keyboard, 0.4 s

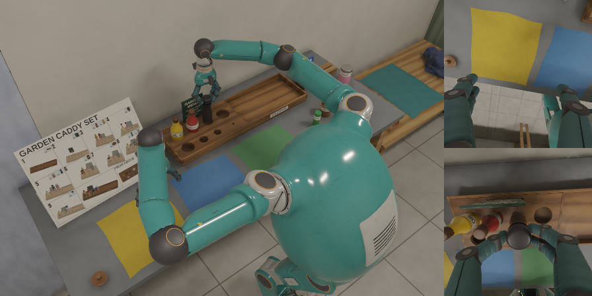R -66 1093 1245, 0 100 0, 81 0 58, 30, tips 0 -24 145, 12 23 146, -12 24 146. L -196 1049 767, 0 100 1, 71 0 70, 126, tips 0 75 145, 12 -74 147, -12 -74 147. Base. Camera 2074, 0 74 67, 100 0 0

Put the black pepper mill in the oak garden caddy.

R> d2 f6 w1 x15
